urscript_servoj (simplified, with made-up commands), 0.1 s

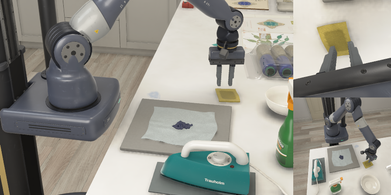R joints -33 53 75 0 51 111, 493 286 55, 0 0 -100, -98 -21 0, 27. Torso joints 463. Camera 527 -1145 747, -18 86 -47, 98 20 -1
servoj([-0.5826, 0.9241, 1.3169, -0.0016, 0.8985, 1.9396])
rq_move(193)
set_torso([0.463])

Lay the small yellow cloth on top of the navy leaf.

servoj([-0.5867, 0.9799, 1.3304, -0.0008, 0.8267, 1.9438])
